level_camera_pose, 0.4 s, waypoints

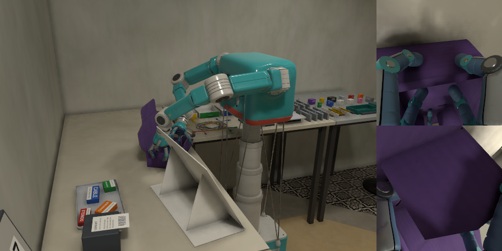R -82 677 1612, -29 55 -79, -18 -84 -51, 63, tips 0 -37 120, 95 0 109, 0 40 123, -90 0 114. L -138 654 1423, -16 95 26, -86 0 -52, 53, tips 0 35 122, 36 0 123, 0 -31 122, -27 0 121. Base. Camera 1538, 0 34 94, 100 1 0
R480669653471555421482416449063t500500500i500500500m500500500r500500500 L465664606484595526414500448053t500500500i500500500m500500500r500500500 B500500500

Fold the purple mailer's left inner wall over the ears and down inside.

R479671653470555422481416449084t500479501i498500502r501500501 L465666605483597519415495447000t500468486i457501476m500538478r536500477
